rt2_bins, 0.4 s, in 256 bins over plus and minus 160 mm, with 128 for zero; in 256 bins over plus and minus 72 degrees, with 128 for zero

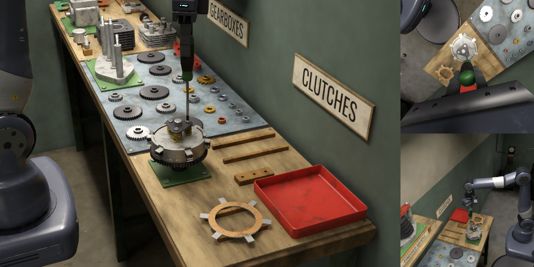R 465 100 307, -1 0 -100, 45 89 -1, 31. Base. Camera 83 -880 715, 33 79 -51, 92 -39 0

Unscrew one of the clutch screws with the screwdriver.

0 129 129 135 128 128 59 206 128 128 128
